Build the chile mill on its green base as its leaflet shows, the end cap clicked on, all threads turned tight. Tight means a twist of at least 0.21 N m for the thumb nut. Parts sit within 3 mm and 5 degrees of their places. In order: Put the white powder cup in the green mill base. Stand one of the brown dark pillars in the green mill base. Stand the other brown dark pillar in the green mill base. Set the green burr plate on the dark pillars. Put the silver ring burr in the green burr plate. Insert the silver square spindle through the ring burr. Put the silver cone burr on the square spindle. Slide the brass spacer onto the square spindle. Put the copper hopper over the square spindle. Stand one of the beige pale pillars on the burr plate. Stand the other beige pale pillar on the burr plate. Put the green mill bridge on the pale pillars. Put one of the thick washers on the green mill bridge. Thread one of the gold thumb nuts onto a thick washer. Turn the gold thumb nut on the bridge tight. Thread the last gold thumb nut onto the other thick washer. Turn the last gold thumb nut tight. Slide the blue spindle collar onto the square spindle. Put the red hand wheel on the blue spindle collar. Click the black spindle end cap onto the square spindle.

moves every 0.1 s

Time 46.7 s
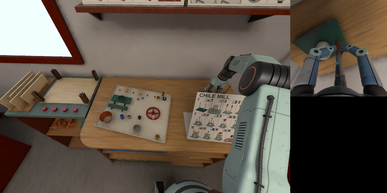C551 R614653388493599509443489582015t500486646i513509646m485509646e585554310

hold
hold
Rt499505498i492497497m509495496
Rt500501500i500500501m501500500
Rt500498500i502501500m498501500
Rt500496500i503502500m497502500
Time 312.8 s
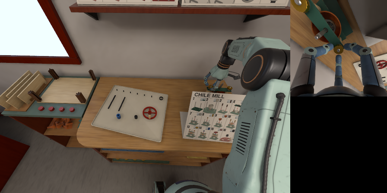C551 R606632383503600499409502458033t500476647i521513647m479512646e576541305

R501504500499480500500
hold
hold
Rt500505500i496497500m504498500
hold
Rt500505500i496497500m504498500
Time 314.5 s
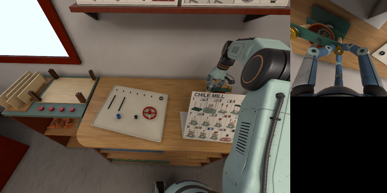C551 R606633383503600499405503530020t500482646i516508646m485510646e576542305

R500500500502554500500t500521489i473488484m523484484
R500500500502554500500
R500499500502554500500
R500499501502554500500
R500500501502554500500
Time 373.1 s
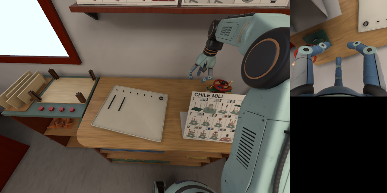C551 R576610379499600500443499582050t500466646i529517646m471516647e562527295

hold
hold
hold
hold
hold
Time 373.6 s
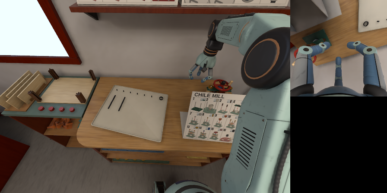C551 R576610379499600500443499582050t500466646i529517646m471516647e562527295

done
